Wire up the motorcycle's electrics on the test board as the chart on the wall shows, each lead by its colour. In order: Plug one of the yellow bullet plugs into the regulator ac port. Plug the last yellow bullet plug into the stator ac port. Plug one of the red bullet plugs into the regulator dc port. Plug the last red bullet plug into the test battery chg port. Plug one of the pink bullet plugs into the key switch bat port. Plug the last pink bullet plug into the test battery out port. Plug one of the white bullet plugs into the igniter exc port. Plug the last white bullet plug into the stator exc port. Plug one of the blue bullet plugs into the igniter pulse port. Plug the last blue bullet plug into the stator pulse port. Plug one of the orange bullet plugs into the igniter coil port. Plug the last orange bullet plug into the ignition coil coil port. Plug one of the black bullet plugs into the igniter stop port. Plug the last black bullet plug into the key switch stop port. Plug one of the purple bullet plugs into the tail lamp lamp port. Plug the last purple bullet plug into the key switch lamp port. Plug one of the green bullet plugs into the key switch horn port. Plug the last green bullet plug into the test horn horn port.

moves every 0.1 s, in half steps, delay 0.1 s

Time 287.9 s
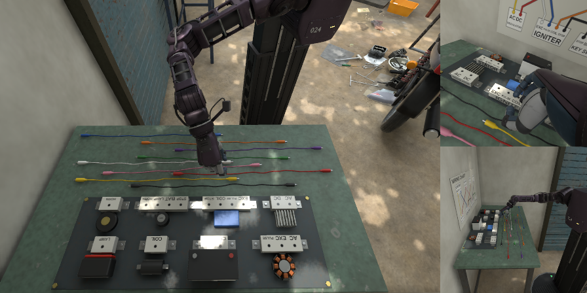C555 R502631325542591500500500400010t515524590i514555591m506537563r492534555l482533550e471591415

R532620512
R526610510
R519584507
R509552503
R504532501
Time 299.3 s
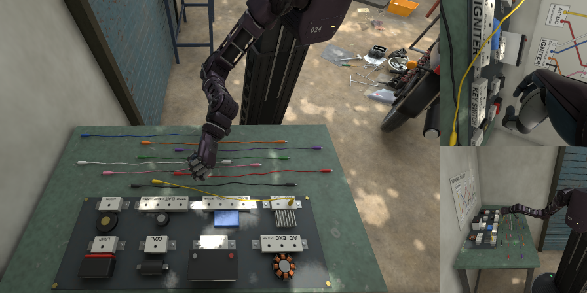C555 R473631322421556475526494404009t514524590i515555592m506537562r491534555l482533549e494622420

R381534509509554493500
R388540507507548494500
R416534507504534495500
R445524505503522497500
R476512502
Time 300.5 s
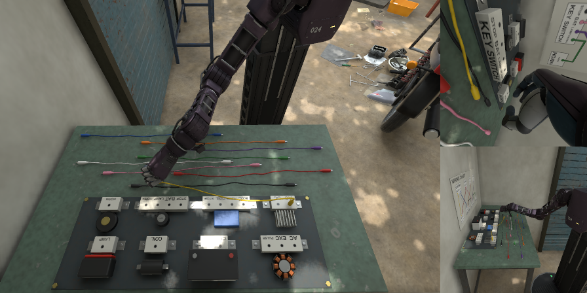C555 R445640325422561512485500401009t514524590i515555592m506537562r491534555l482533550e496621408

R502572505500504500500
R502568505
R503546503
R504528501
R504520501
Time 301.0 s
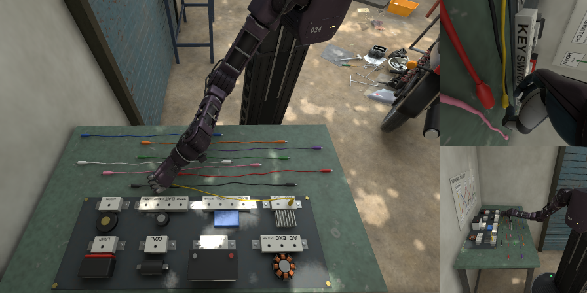C555 R445654326422562514483500402010t514524590i515555592m506537562r491534555l482533550e500624407

R502512501
R502506501
hold
hold
Rt500504500i500495500
hold
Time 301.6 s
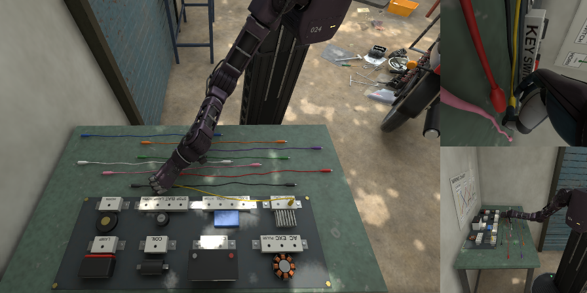C555 R445657326422561513483499401009t514524590i514555591m506537562r491534555l482533550e501624407

Rt500504500
Ri501495500
Ri501494500
Rt500497500i500499499
Rt501504497i502492496m500500499r500500499l501500499
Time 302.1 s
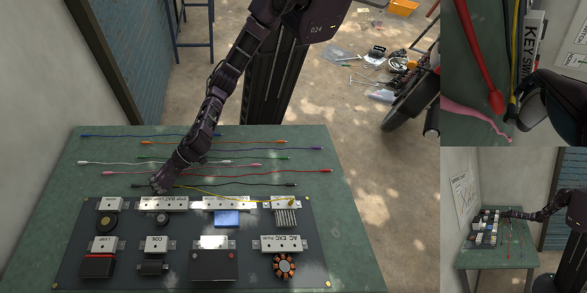C555 R445657325422561513483499401004t514528590i515553593m506537562r491534555l482533550e501624407

Rt500503500i500498499m499500500r501500500l501500500
Ri500499500
Rt500499500i500497499
Rt501509495i502488494m500500498r500500498l500500499
Rt502517489i504481488l500500498
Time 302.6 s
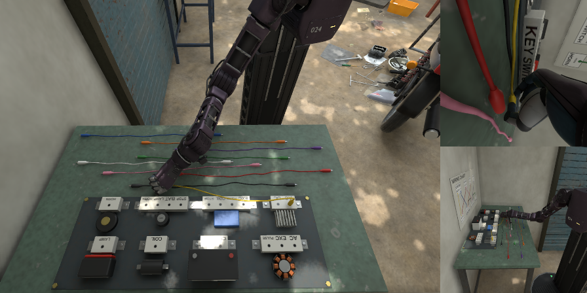C555 R445657326422562513483499401002t515530590i515552592m505537562r492534555l483533550e501624407

Rt503520487i505478485m501500497r499500497
Rm500500497l500500498
R501498503r500500498l501500498
R501484503t503520486i505478484m500500497r500500498
R504458501499502497500r500500498l500500498
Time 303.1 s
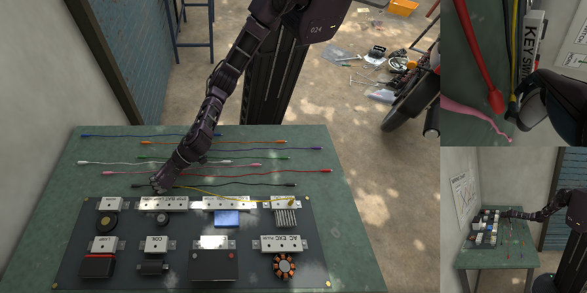C555 R445657326422562513483499401000t515531589i515551592m505537558r492534552l482533547e501624407

R510428497492506493500
R524404492485510484500t503521485i505477483m500500498r500500498l500500498
R541388481479516475500
R562390470474520467500
R586412459472522462500m500501498r500501498l500501499
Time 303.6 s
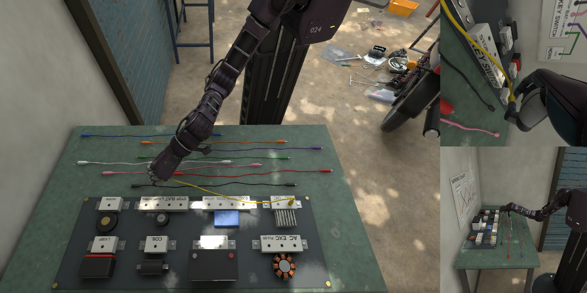C555 R451637323432572512475492404000t515531590i515550593m505537555r492534549l482533545e500623405

R606442450469524458500
R616468445467526456500e611510420
R622488443465526455500e654508414
R623498444465526455500t504518488i504483488r500501499l500501499e675496420
R623500444465526455500e653482440
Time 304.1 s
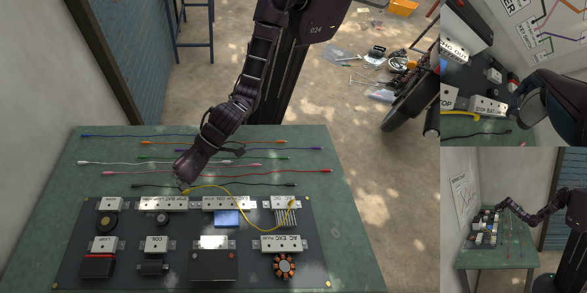C555 R478628310464593499450480415000t515536588i516543589m505538553r492535548l482534544e521624387

R618500448467526456500t504518487i504483487
R576500467477518470500t504520485i505482485r499501500
R533500487
hold
Rt504519485m500500499
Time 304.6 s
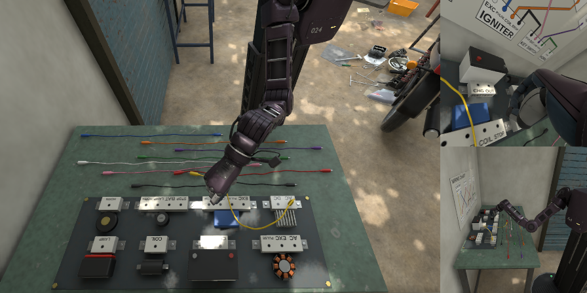C555 R497628301487598485434480428000t515537589i516543590m505538553r491536547l482535543e546620378

R499498504t503516487i504484487r500501499
R489500511503498503500t502508493i503493493m500500502r500500501l500500501
R471502519507494509500t500494499i500506499m500499506r500499503l501499504
R444506535515490518500t500485501i499515501m500499509r500498507l501497505
R423508546521484529500t500485502i499514502r500498506l501498505
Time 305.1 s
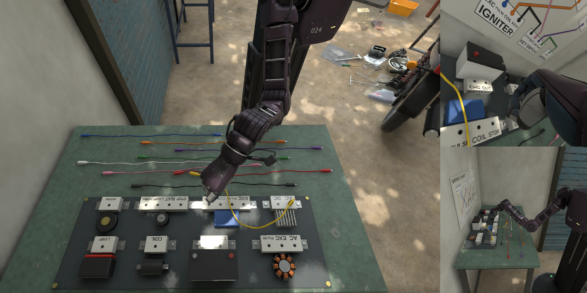C555 R494629303484598488436480425000t515535588i516546589m505537556r491535549l482534545e544621379

R411510554527480536500i499510502m500500504e438520530
R409510556531476542500t499496501i499503501m500500502r500499502l500500502e454514526
R407510555535476543500t500500501r500500502e466512523
R409512556536476546500i500499500l500500501e454514532
R406514557535476545500t500501500e435518548
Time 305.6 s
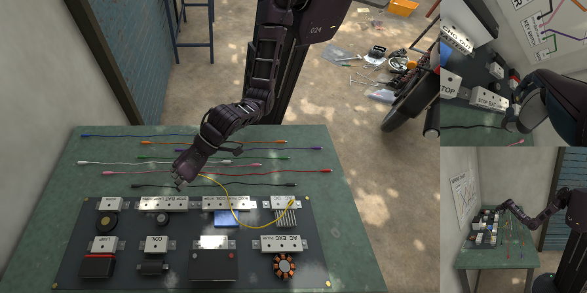C555 R470631316454589506458484411013t514522591i514558592m505536562r491534555l482533550e532625385

R406512557533474544500i500499500
R406512557530476539500t500501500i500499500
R417512552526482533500i500499500
R436508540519488524500
R460504526512492515500t500501500i500499500
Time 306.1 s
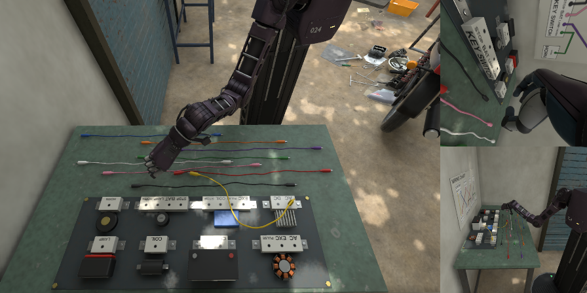C555 R447634330426566515479497402011t514523591i515556592m505536562r491534556l482533550e515628399

R482502513
hold
hold
hold
B502506500
B505519500
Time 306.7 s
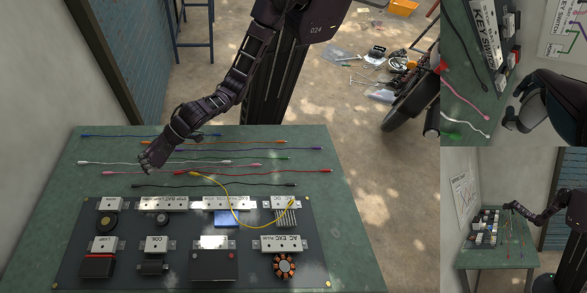C555 R443634332423562515481500402010t514524591i515555592m505536562r491534556l482533550e511628403

B510535501
B513547502
B515553502
B514551501
B511540501
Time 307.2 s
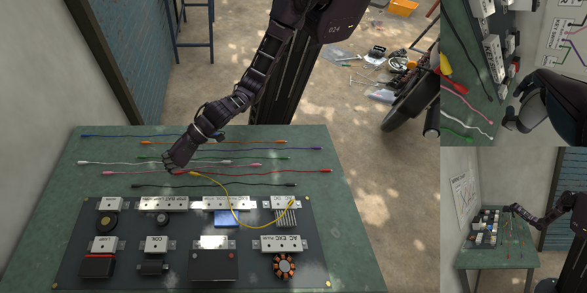C555 R463634332423562514481500402010t514524591i515555592m505536562r491534556l482533550e530629403

B507525501
hold
hold
hold
hold
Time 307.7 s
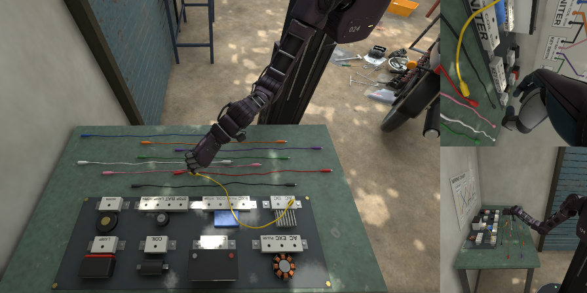C555 R474634332423562514482500402010t514524591i515555592m505536562r491534556l482533550e542628403

hold
hold
hold
hold
R502516501
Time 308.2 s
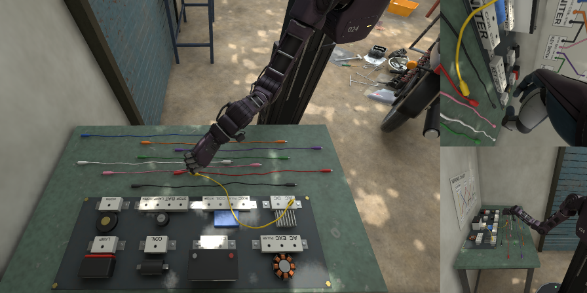C555 R474634332423562514482500402010t514524591i515555592m505536562r491534556l482533550e542628403

R505540504
R507576505500498500500
R506596507
R505590504
R504564501
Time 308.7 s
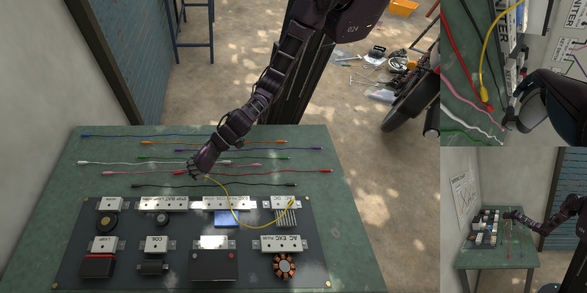C555 R475647333423562514482500402010t514524591i515555592m505536562r491534556l482533550e545631406

R503534499
R500516494
R498504489
R499502485
R501506492
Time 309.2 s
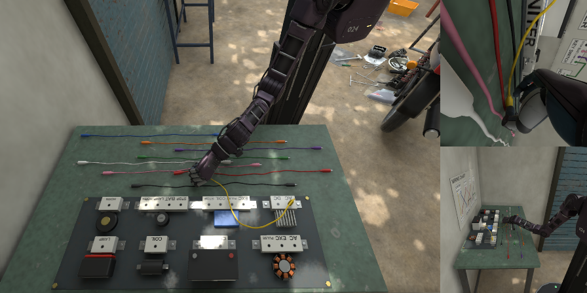C555 R475657332423562514482500402010t514524591i515555592m505536562r491534556l482533550e546631406

R503510499
hold
R501504503
hold
Rt502499501
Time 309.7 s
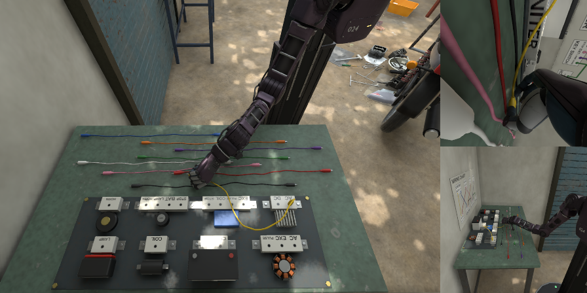C555 R475658331423562514482500402009t513524590i515555592m505536562r491534556l482533550e546631404

hold
Rt502502501i500496500
Rt502504500i501495500
Ri501495500
Rt501503500i501495500
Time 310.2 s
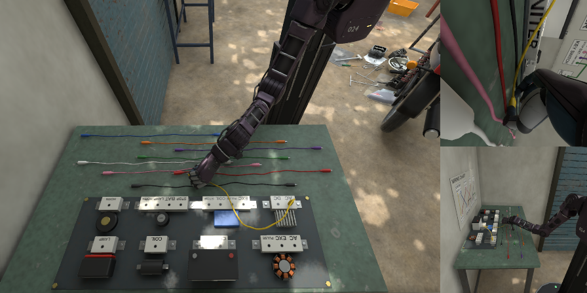C555 R475658331423562514482500402007t514525591i515553592m505536562r491534556l482533550e546631404

Ri501495500
Rt500502500i500495500
Rt501500499i500497499
Rt502511494i502488493m500500498r500500498l500500499
Rt503519488i504481486m500500497l501500498
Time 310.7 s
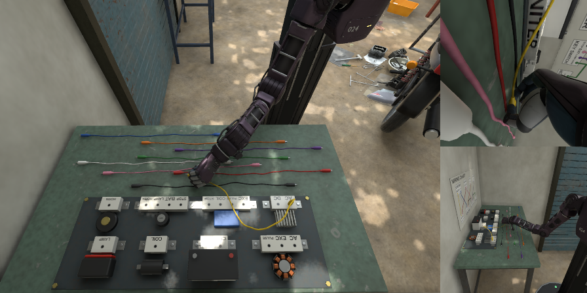C555 R475658330423562513483499402003t514527591i515549592m505536562r491534556l482533550e546631404

Rt504523485i505479484r500500497
Rm500500497l501501498
R502492501m500500497r500500498l501500498
R502478501t504524484i505479484r500500498l500500498
R505450498495504496500m500500497r500500498l500500498
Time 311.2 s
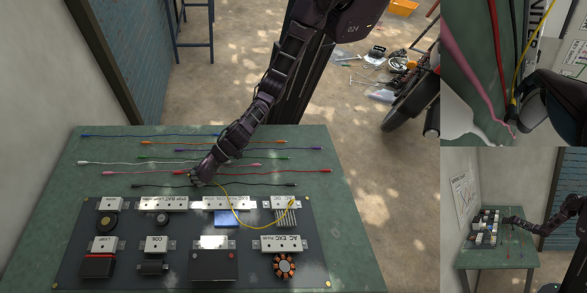C555 R475658331423562514482500402001t514528591i516547592m505537558r491534552l483533547e546631405

R511426493490508488500t503519488i504482488r500500498l500500498
R523400485481514476500t503515491i503486491m500500498r500500498
R534390477474520467500t503513492i503487492m500500498r500501498l500501498
R553398462469524458500t503516491i503485490m500500498r500501498
R568416449465526455500t503518489i504483488m500501498r500501498
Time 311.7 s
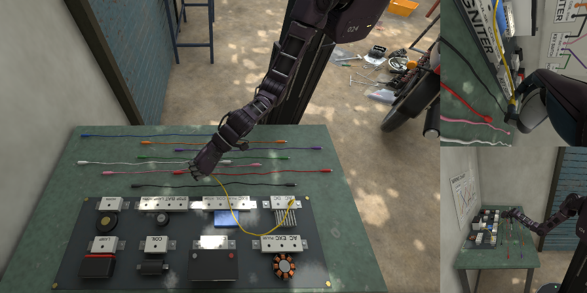C555 R478640328433574512474492404001t514528591i515547592m506537555r492534549l482533545e547628399

R583446437464528453500t503520487i504481486l500501499
R591470434462528452500t503517490i503484489r500501499
R596488431463528450500t502513494i502488493m500501499r500501499l500501499
R596496431461530449500t503515492i503486491
R596500431461530449500t503517490i503484489r500501499
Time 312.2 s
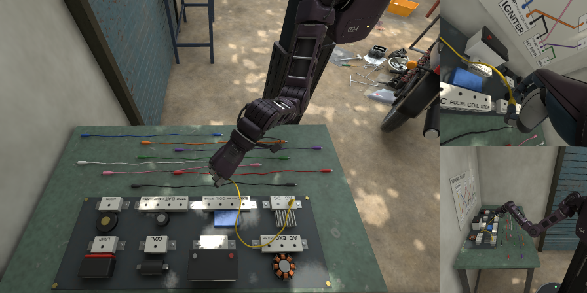C555 R499628312470595497447480418002t514528591i516547592m505538552r492535547l482535543e561620380

R596500431461528451500t503519488i503482487
R598500432462528452500t504522486i505481485m500500501
R599500430462528452500t504524484i505479483
R601502429464528454500t504524483i505478481
R602504427465526457500
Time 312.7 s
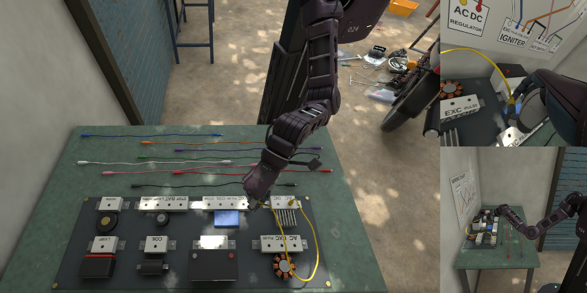C555 R524628294507595469421486440002t513528591i516547592m505538553r492536547l482535542e579613372

R594524431470522461500t505524483e532490499
R583548437474520467500e506508507
R555560456482512479500e492514510
R529552474491506490500e492508505
R509532493
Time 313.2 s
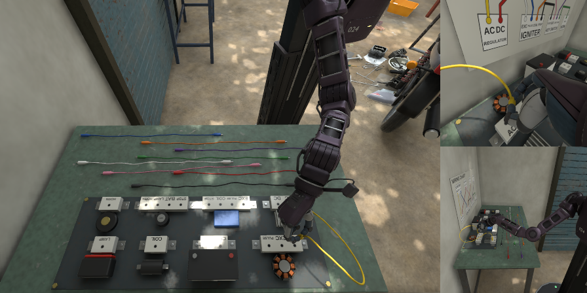C555 R545634278525580446410499457002t514528591i516547592m505538553r492536547l482535542e586610371

R502512501t504523484i505479482
Rt504519488i504482487m500500499
Rt503515492i503486491
Rt502512493i502488492
hold
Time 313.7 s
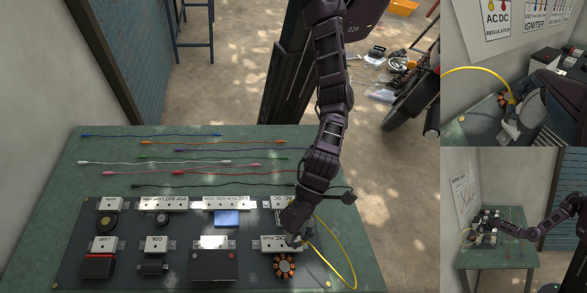C555 R547640275526579444409500458002t514528591i515547593m505538552r492536547l482535542e586611371

hold
R499496504
hold
R499498504
hold
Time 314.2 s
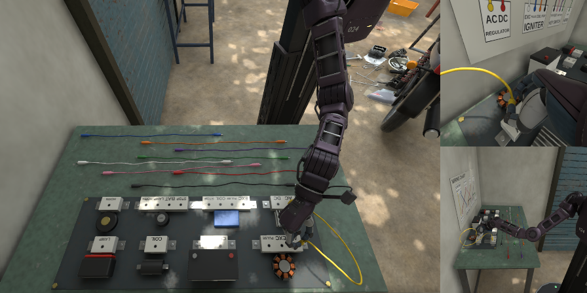C555 R546640275526579444409500458002t514528591i517547592m505538552r492536547l482535542e586611371

hold
hold
hold
R501504503501500503500
R501512503
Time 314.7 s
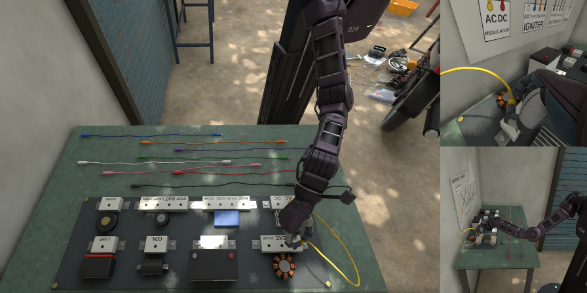C555 R546640276526579444409500458002t514528591i517547592m505538552r492536547l482535542e585611372

R500518504502500505500
R500518504
R502518505
R501516503
R501514503
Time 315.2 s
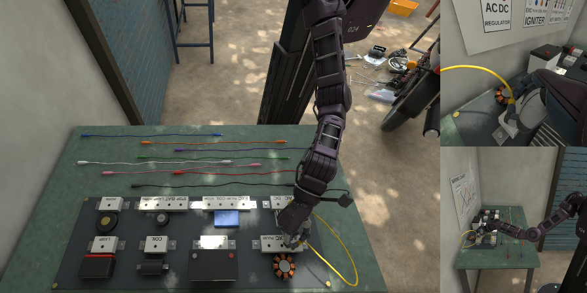C555 R546644276524580445409498458002t514528591i517547592m505538552r492536547l482535542e585612372

R501514503
R501512503
R499512502t503514493i502487491m500500501
Rt503516492i502485490
Rt503518490i503483488
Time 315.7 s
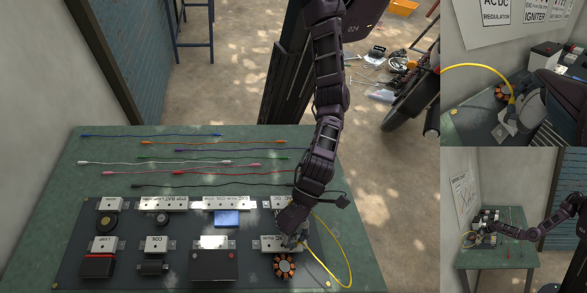C555 R546647276524580445409498458002t514528591i516547592m505538552r492536547l482535542e584613373

Rt503521488i505482486
Rt503523486i505480484
Rt503525484i506479482
R504506501
R504510501
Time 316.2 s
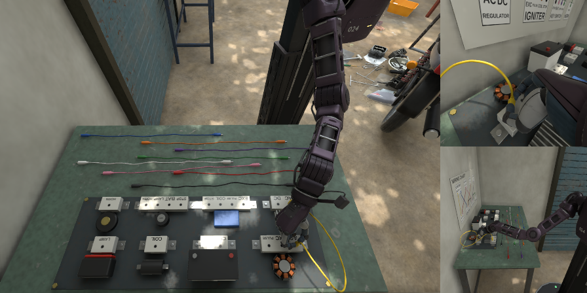C555 R546647276524580445409498458002t516527591i515546592m505538553r492536547l482535542e584613373

R506514502
R506518502
R506522502
R506524502
R506524502
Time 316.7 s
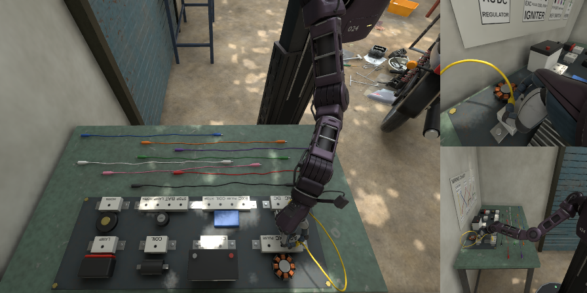C555 R546648276523580444409498459002t517527591i516546591m505538553r492536547l482535542e584613373

R506522500
hold
hold
R504504501t500525483i505479483
R501494503
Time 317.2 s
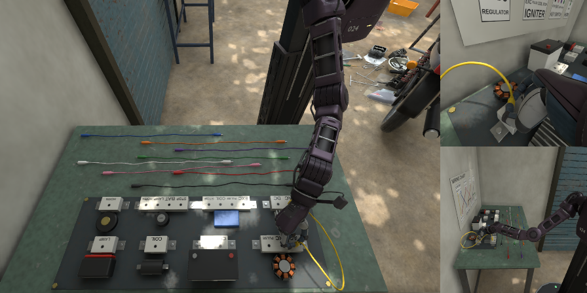C555 R546649276523580444409498459002t517527591i516546591m505538553r492536547l482535542e583613373

R501492503
hold
Rt500521486i504481486m500500499
Rt499516490i503485489
Rt500518488i504483487
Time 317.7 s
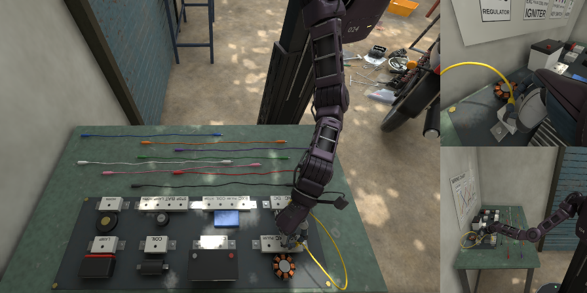C555 R546648276524580445409498458002t515528592i516547592m505538552r492536547l482535542e584613373

Rt500517490i503484489
R501496503t500508496i501493496
R501498503t501499500i500501500
Rt501497500i500503500
R500498504t501495500i500505500
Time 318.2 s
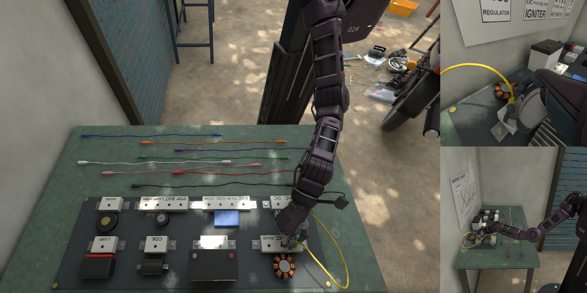C555 R546648276524580445409498458003t515527592i515548593m506538552r492536547l482535542e584613373

R499490508t500493500i499509499m500499504r500499503l500499503
R496478516t499496499i499506499m500498506
R493454525t499500499m500500506r500498506l501498505
R487428534m500500505r500499503l500499502e506512513
R487402536m500500505e500506504
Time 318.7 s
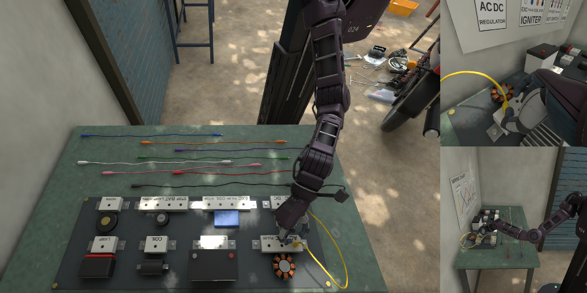C555 R545644279524580445409498458012t515521591i515556592m506537557r492535550l482534546e586614374

R488388532t500501500r500500502l500500501
R490386526
R493390525
R493414525r500500502l500500501
R491442524l500500501
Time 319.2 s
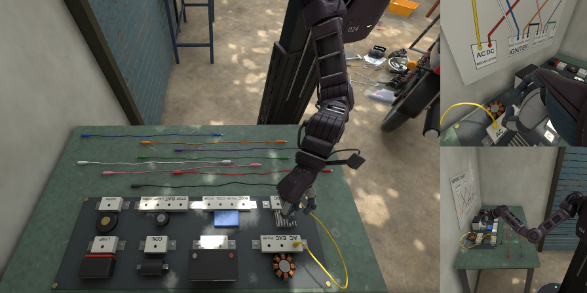C555 R542617286524580445409498458010t514523591i515556592m506537562r492534554l482533548e587612373

R494472517l500500501
Rl501500502
hold
R501498503
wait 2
R503490499499498502500
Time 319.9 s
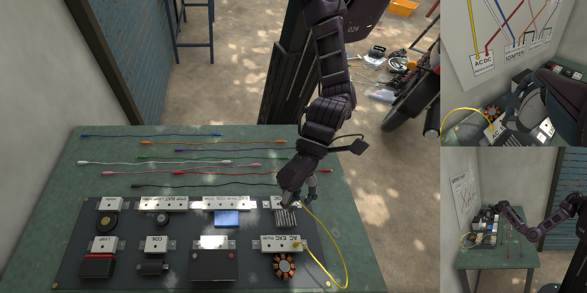C555 R541612289524580445409498458010t514524591i515556592m506537562r492534555l482533550e587610371

R505476493494496504500e487502500
R511456487488490510500e477506500
R517438483482486515500e468510501
R532420478477478517500e462508499
R547410477475472521500e453508500
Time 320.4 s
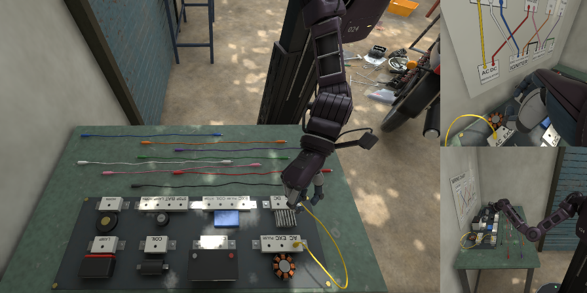C555 R542604286522578441412490454010t514524591i515556592m506537562r492534555l482533550e584611371

R567406480474466524500e444508501
R589406484473460526500e435506502
R611416494473454526500e428504503
R630432506478448526500e422498503
R645454522484444526500e416492503
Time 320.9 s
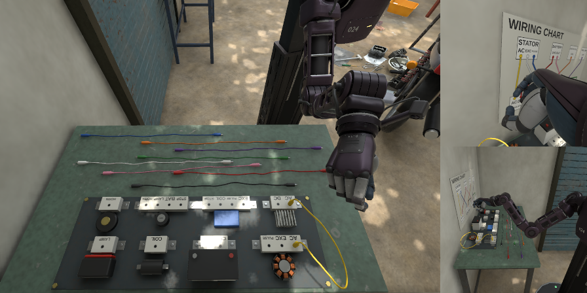C555 R557584281524570433430465438010t514524591i515556592m506537562r492534555l482533550e570612371

R651482537491444524500e413486504
R649516553498444523500e410480507
R639548569508444520500e407472508
R616574579518450515500e407464510
R587592588526458512500e408456511
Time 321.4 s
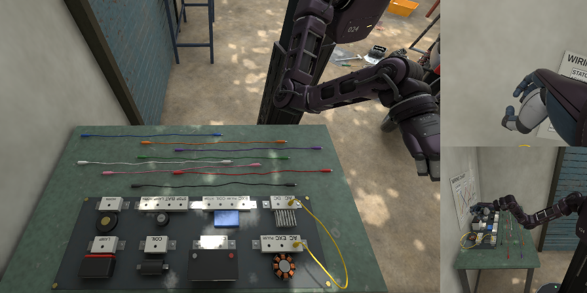C555 R595581290540572443476448418010t514524591i514556592m506537562r492534555l482533550e550608372

R558602592531466509500e410450513
R528606591536476507500e415446515
R503604589539486504500e425446519
R486598584539494504500e432448522
R474590580537498503500e440452523
